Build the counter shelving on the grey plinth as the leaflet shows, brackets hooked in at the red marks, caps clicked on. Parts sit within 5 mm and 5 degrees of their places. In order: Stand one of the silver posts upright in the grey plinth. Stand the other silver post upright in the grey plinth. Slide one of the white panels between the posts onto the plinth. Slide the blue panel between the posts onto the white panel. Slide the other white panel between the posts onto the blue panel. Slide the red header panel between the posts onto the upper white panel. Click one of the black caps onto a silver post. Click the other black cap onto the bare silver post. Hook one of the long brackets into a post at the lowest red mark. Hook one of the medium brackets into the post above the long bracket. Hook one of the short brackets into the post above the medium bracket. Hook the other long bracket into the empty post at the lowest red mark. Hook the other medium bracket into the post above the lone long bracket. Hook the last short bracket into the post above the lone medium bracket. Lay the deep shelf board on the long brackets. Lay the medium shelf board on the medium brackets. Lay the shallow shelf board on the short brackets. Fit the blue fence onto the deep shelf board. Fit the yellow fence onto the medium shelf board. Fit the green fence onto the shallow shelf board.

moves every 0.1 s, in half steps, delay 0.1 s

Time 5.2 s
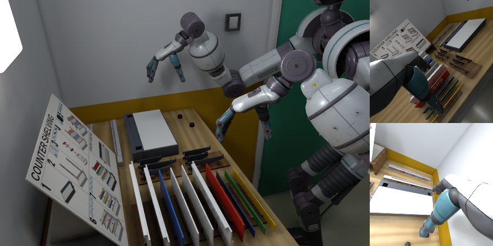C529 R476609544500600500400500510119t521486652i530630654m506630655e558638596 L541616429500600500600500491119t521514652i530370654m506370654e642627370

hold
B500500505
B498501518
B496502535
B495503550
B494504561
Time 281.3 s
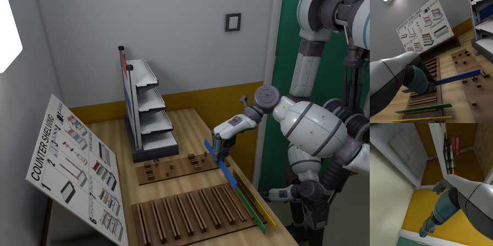C529 R607772525499573569400497502119t521486652i530630654m506630654e642665580 L522645448476596489583526549000t521455653i525437654m509445580e646638406

L466482600496500513500i501506498m500499499
L466480600496502513500
L464482601497502511500e442526573
L464484601498500513500e441520574
L464480601498500513500e442516575
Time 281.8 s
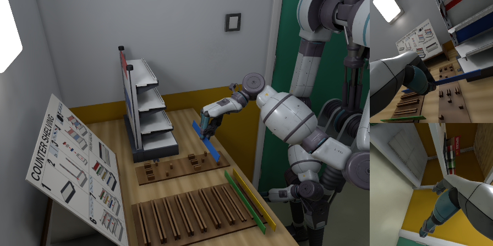C529 R607772525499573569400497502119t521486652i530630654m506630654e642665580 L512640476465592486580538547000t521455653i525437654m509444579e630646426

L464482601497500511500e445512578
L464482601497500511500e445508578
L463482600498500510500e446504580
L465482598497500508500e446500580
L464478601497500508500e446494580
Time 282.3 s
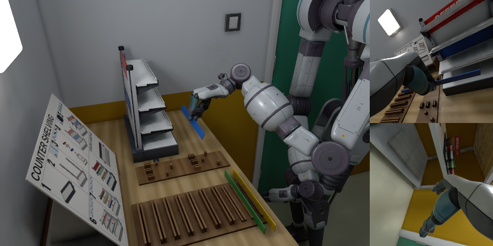C529 R607772525499573569400497502119t521486652i530630654m506630654e642665580 L501635503456588484575547547000t521455653i525437654m509444579e614647448

L464482601498500507500e449492583
L463482600500500506500e451488584
L459484596499500504500e452482580
L444490574499500504500e452476566
L431502547e460476547
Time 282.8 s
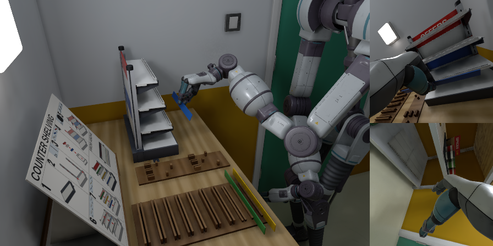C529 R607771525499573569400497502119t521486652i530630654m506630654e642665580 L490629530451585481572552546000t521455653i525437654m509444579e600643470

L436510517500500503500e471482522
L452510496
L476508490501502501500
L493502493t503486496i501505498
hold
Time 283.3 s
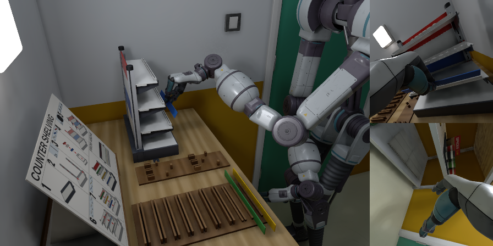C529 R607772525499573569400497502119t521486652i530630654m506630654e642665580 L477631533450585481572553546000t521455653i525437654m509444579e595640473

hold
L492512497503500500500
L482524495
L480524494503500500500
L485516496
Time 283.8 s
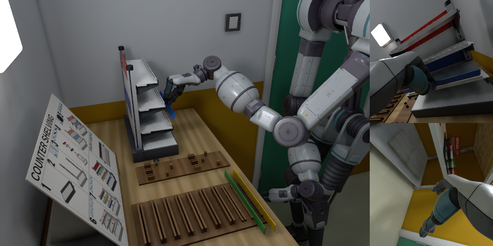C529 R607772525499573569400497502119t521486652i530630654m506630654e642665580 L475635532450585482572552546000t522455653i526437654m509444579e595640473

L489510497
L493508498
L493506498
L492506497
L489504497
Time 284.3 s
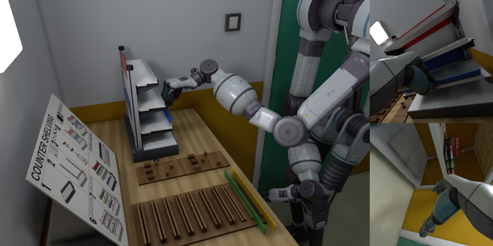C529 R607772525499573569400497502119t521486652i530630654m506630654e642665580 L472637532450585483572552546000t521455653i526437654m509444579e595640473

L486504494
L483506494
L485508493
L489508494
Lt505485495i500504498
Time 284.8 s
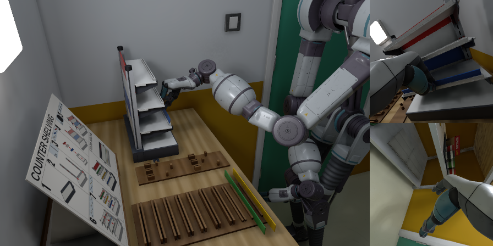C529 R607771525499573569400497502119t521486652i530630654m506630654e642665580 L471637531450585483572551546000t521456654i526437655m509444579e595639474

hold
hold
L492508497t504488497i501503499
L494508497t501496499i500501500
L497508497t500501500i500499500
L497506497e499498493
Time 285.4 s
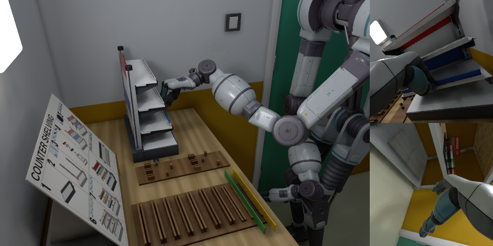C529 R607772525499573569400497502119t521486652i530630654m506630654e642665580 L471637532450585483572551547000t520456653i525436655m509444579e595640474

L500504497497498503500t501500500i500499500
L504502499497498506500t500501500i499497501
L506496500497500511500t501502500i499494502
L504488499496500515500t500506500i498489501m500501504
L500490500497500511500t501507500i498487500m500502508
